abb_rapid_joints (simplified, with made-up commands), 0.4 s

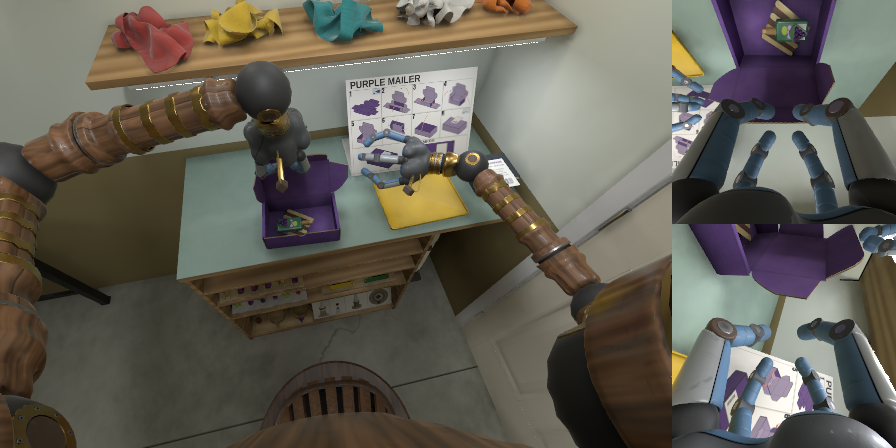R joints 76 46 -92 96 114 -45 -28, 730 -186 1005, 45 86 -23, 69 -18 70, 58, tips 0 -39 179, 39 0 178, 0 39 179, -39 0 179. L joints 34 77 -84 124 56 -101 39, 644 48 1122, 44 1 -90, -65 70 -30, 43, tips 0 31 179, 32 0 179, 0 -31 179, -32 0 179. Torso joints 414. Base. Head -7 57. Camera 105 -11 1644, 53 -7 -84, -13 -99 0
T_ROB_R: MoveAbsJ [75.7,45.7,-91.6,96.1,114.0,-45.3,-28.3], v10, fine, tool0;
T_ROB_R: g_MoveTo 57.9;
T_ROB_R: Set_thumb [0.0,-38.9,178.6];
T_ROB_R: Set_index [39.0,0.2,178.5];
T_ROB_R: Set_middle [0.0,38.5,178.9];
T_ROB_R: Set_ring [-38.6,0.2,178.7];
T_ROB_L: MoveAbsJ [33.8,77.4,-84.0,124.1,56.1,-100.9,39.4], v10, fine, tool0;
T_ROB_L: g_MoveTo 42.9;
T_ROB_L: Set_thumb [0.0,31.3,178.5];
T_ROB_L: Set_index [31.5,-0.1,178.9];
T_ROB_L: Set_middle [0.4,-31.3,178.5];
T_ROB_L: Set_ring [-31.6,-0.1,179.1];
Set_torso [413.7];
Set_base [0.0,0.0,0.0];
Set_head [-7.3,57.2];

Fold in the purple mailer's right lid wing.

T_ROB_R: MoveAbsJ [75.8,45.8,-91.6,96.2,114.0,-45.3,-28.3], v10, fine, tool0;
T_ROB_R: g_MoveTo 58.2;
T_ROB_R: Set_thumb [0.0,-39.0,178.0];
T_ROB_R: Set_index [38.2,0.3,178.4];
T_ROB_R: Set_middle [0.0,38.4,178.9];
T_ROB_R: Set_ring [-37.9,-0.3,178.3];
T_ROB_L: MoveAbsJ [32.1,74.4,-84.9,111.1,62.1,-96.9,30.8], v200, fine, tool0;
T_ROB_L: g_MoveTo 33.5;
T_ROB_L: Set_thumb [0.0,27.3,178.5];
T_ROB_L: Set_index [25.3,-0.1,178.9];
T_ROB_L: Set_middle [0.4,-25.8,178.6];
T_ROB_L: Set_ring [-24.4,-0.1,179.2];
Set_base [-0.1,0.2,0.0];
